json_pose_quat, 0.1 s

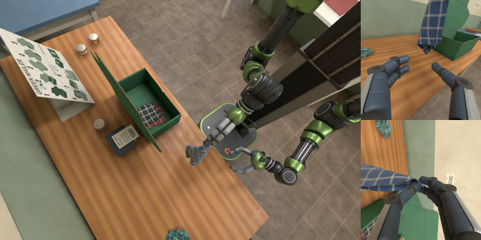R 544 -42 370, 95 13 -29, 29 4 96, 0, tips 0 -6 147, 12 6 147, -12 3 148. L 446 95 155, 78 -59 -21, -61 -79 0, 45, tips 0 31 145, 12 -31 147, -12 -31 147. Base. Camera 765 -52 934, -28 -19 -94, -79 60 12
{"right": {"position": [0.544, -0.042, 0.370], "rotation": [0.392, 0.526, 0.607, 0.448], "gripper": 0.000, "thumb": [0.000, -0.006, 0.147], "index": [0.012, 0.006, 0.147], "middle": [-0.012, 0.003, 0.148]}, "left": {"position": [0.446, 0.095, 0.155], "rotation": [0.201, 0.738, -0.249, 0.594], "gripper": 0.045, "thumb": [0.000, 0.031, 0.145], "index": [0.012, -0.031, 0.147], "middle": [-0.012, -0.031, 0.147]}, "base": [0.000, 0.000, 0.000]}

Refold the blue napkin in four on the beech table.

{"right": {"position": [0.549, -0.042, 0.370], "rotation": [0.437, 0.582, 0.547, 0.413], "thumb": [0.000, 0.006, 0.141], "index": [0.012, -0.004, 0.143], "middle": [-0.012, -0.007, 0.144]}, "left": {"position": [0.448, 0.093, 0.157], "rotation": [0.194, 0.741, -0.239, 0.597], "gripper": 0.046, "thumb": [0.000, 0.032, 0.145]}}
